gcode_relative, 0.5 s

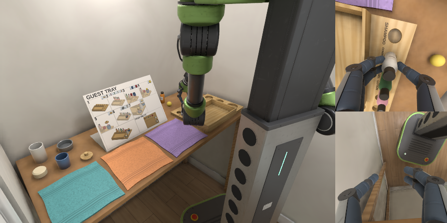R 168 -297 -13, 0 0 -100, -34 94 0, 55, tips 0 -37 146, 12 36 147, -12 36 147. L 529 32 65, -1 -1 -100, 89 46 -1, 23, tips 0 19 145, 12 -22 146, -12 -21 147. Base. Camera -519 574 677, 81 -32 -50, -38 -93 -2

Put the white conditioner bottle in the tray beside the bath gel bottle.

T1 G91 G1 X-0.3 Y0.0 Z0.1
T2 G91 G1 X0.3 Y-0.4 Z-1.9 A0.0 B0.0 C0.0 S8.4
